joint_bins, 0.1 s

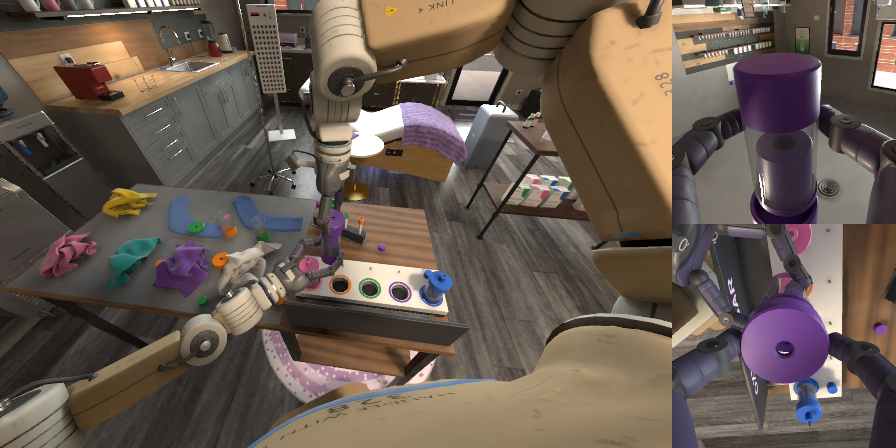R joints 126 12 -120 91 -65 36 -153, 403 -135 1177, -1 3 -100, 78 -63 -3, 53, tips 0 -34 146, 0 35 146. L joints 44 12 -87 82 11 5 -43, 404 -131 1081, 35 -94 0, 94 35 0, 42, tips 0 27 145, 0 -31 146. Torso joints 640. Base. Head -22 46. Camera 79 -11 1513, 65 -27 -71, -38 -93 1

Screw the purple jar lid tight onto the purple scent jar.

126 128 128 129 129 125 129 76 128 128 128 128 128 128 128 128 128 128 128 128 128 55 128 128 128 128 128 128 128 128 128 128 128 128
